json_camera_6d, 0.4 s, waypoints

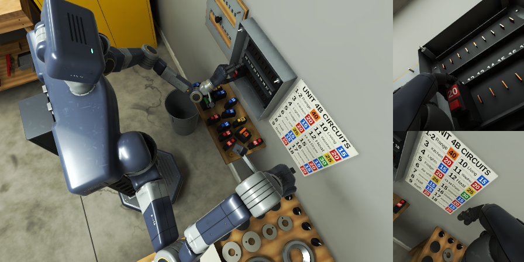R 209 146 652, -3 39 92, 89 -40 20, 96, tips 15 -12 123, 24 105 124, 6 106 125, -10 40 66, -21 39 60. L 205 -289 1082, 92 -30 24, -8 46 89, 68, tips 17 -11 124, 27 -116 120, 7 -73 123, -10 -41 59, -22 -41 53. Base. Camera 1989, 3 -39 -92
{"right": {"position": [0.209, 0.146, 0.652], "rotation": [-0.445, -0.831, 0.335, 0.895, -0.399, 0.202], "gripper": 0.096, "thumb": [0.015, -0.012, 0.123], "index": [0.024, 0.105, 0.124], "middle": [0.006, 0.106, 0.125], "ring": [-0.010, 0.040, 0.066], "little": [-0.021, 0.039, 0.060]}, "left": {"position": [0.205, -0.289, 1.082], "rotation": [0.377, 0.837, -0.396, -0.081, 0.455, 0.887], "gripper": 0.068, "thumb": [0.017, -0.011, 0.124], "index": [0.027, -0.116, 0.120], "middle": [0.007, -0.073, 0.123], "ring": [-0.010, -0.041, 0.059], "little": [-0.022, -0.041, 0.053]}, "base": [0.000, 0.000, 0.000]}

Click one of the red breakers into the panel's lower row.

{"right": {"position": [0.208, 0.147, 0.652], "rotation": [-0.445, -0.831, 0.334, 0.895, -0.398, 0.202], "gripper": 0.096, "thumb": [0.015, -0.012, 0.123], "index": [0.023, 0.106, 0.124], "middle": [0.006, 0.106, 0.125], "ring": [-0.010, 0.040, 0.066], "little": [-0.021, 0.039, 0.060]}, "left": {"position": [0.205, -0.288, 1.079], "rotation": [0.376, 0.839, -0.394, -0.082, 0.454, 0.887], "gripper": 0.096, "thumb": [0.015, 0.012, 0.124], "index": [0.023, -0.104, 0.125], "middle": [0.005, -0.122, 0.120], "ring": [-0.010, -0.041, 0.064], "little": [-0.022, -0.040, 0.057]}, "base": [0.000, 0.000, 0.000]}
